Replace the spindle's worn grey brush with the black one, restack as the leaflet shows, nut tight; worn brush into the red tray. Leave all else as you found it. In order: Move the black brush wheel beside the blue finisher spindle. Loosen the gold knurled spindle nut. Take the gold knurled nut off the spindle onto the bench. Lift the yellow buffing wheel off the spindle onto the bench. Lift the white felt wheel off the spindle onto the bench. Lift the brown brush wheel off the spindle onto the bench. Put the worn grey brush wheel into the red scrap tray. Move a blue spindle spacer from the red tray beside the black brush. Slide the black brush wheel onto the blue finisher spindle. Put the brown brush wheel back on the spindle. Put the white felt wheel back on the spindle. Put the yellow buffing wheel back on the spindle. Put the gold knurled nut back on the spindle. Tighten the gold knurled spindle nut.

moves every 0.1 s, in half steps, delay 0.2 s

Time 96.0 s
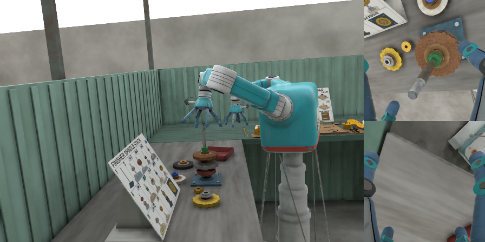C510 R583605774500600500458500409126t500427623i573500623m500572623r428500623e651544799 L517578612482595474464518592103t500558623i594500610m500442623r404500608e534522555

L501532499
hold
hold
hold
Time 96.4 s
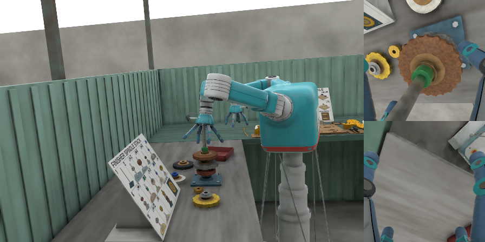C510 R583605774500600500458500409126t500427623i573500623m500572623r428500623e651544799 L517590612482595475464518592103t500558623i594500610m500442623r404500608e532525556

L501520501t500492500i502500498m500509500
L500544503t500488500m500513500e487514513
L499552501m500512500e487514513
L500546500t500493500m500512500
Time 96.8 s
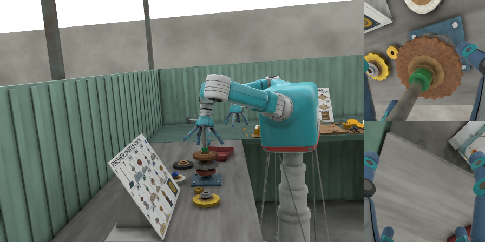C510 R583605774500600500458500409126t500427623i573500623m500572623r428500623e651544799 L517595613482595475464518592090t500552623i594500611m500448623r404500608e531527557

L503530500t500496500m500512500
L503514500t500496500m500505500
L501504499t500506500m500505500
Lt500499500m500510499r500500501
